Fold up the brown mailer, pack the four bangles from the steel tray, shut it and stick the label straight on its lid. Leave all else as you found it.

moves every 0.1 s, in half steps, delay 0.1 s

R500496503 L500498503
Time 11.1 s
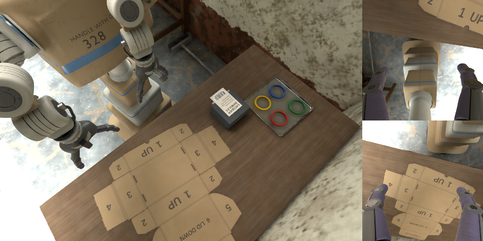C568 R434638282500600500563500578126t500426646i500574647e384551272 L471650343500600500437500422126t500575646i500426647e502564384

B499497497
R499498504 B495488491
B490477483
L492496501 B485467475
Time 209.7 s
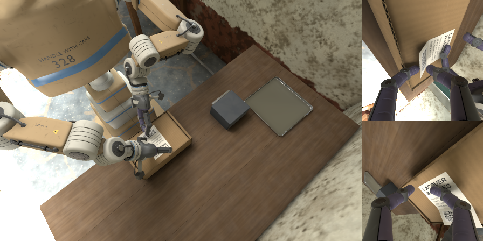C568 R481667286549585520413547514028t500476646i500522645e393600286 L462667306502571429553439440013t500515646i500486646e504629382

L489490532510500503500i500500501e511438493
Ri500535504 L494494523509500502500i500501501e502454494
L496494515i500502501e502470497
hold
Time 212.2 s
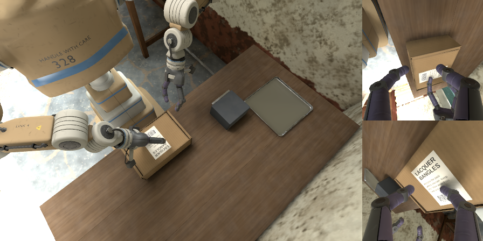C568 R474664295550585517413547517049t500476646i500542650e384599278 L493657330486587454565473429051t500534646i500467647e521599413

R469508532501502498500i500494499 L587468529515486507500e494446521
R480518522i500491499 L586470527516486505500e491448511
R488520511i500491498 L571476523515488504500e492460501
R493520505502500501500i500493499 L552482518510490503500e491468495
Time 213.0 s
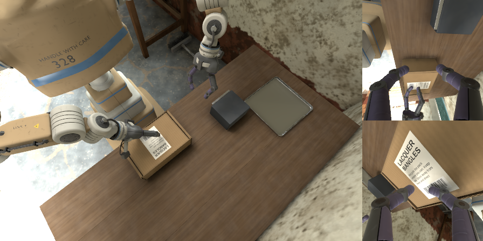C568 R469668301550585518414547518025t500476646i500518644e381602276 L514650337485592463574485434051t500534646i500467647e519587417

R501498498i500508503 L497498500
R501488498i500509504
R500478500i500509504
R494470498i500508503
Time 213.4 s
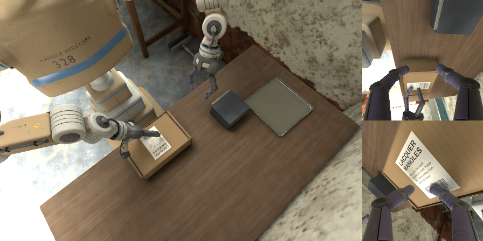C568 R470667300550585518414547518029t500476646i500522647e382602276 L514650337485592463574485434051t500534646i500467647e519587417

R476454478500504500500i500502500
R456442459502508501500i500497498
R437446447503516505500
R425462443508522509500
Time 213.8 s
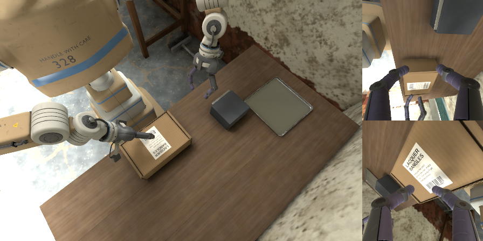C568 R464658295550585516414546522032t500476646i500525647e377597274 L514650337485592463574485434051t500534646i500467647e519587417

R421474442510526510500e438480476
R420478444510528510500i500499500
R418478442510530510500
R420478444508528512500
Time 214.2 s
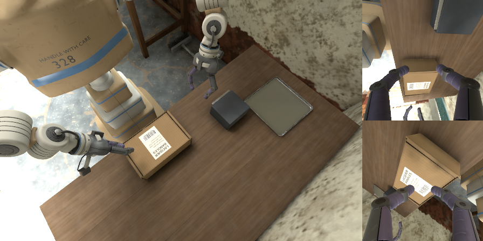C568 R448653283547587512418539541030t500476646i500523647e363593269 L514650337485592463574485434051t500534646i500467647e519587417

R420478444508528512500e442478492
R423480446508528512500e444474496
R434482455508524509500e454478499
R451486469507516508500e469484501
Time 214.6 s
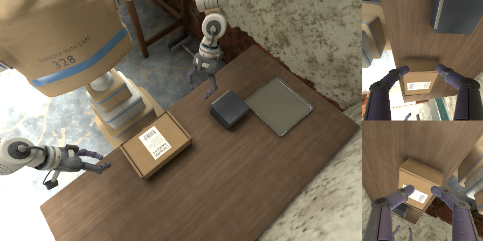C568 R431648271543590509426529561030t500476646i500523647e347588266 L514650337485592463574485434051t500534646i500467647e519587417

R472492483503508505500e486488502
hold
hold
hold
